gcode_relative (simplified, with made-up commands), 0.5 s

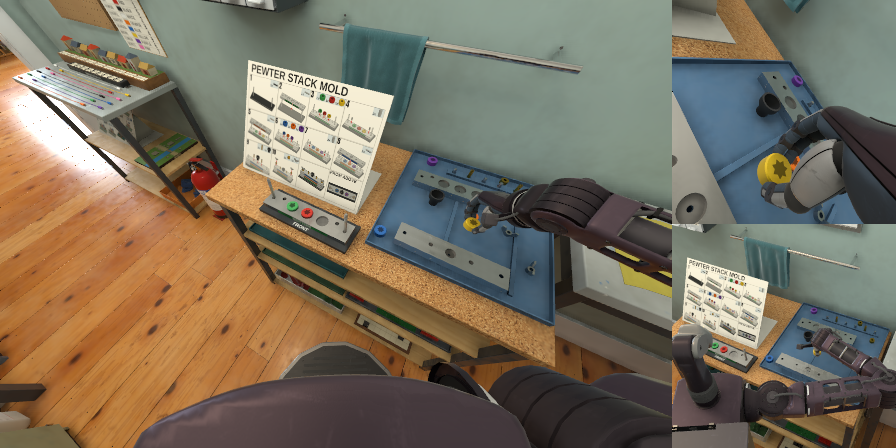R 404 -326 96, 0 0 -100, 99 -11 0, 26, tips 13 21 104, 20 59 105, 6 59 105, -9 35 47, -18 35 43. Base. Camera 122 -6 510, 57 -2 -82, -3 -100 0

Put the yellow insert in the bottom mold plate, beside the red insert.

G91 G1 X53.9 Y105.1 Z17.6 A-0.3 B0.2 C1.7 S11.1
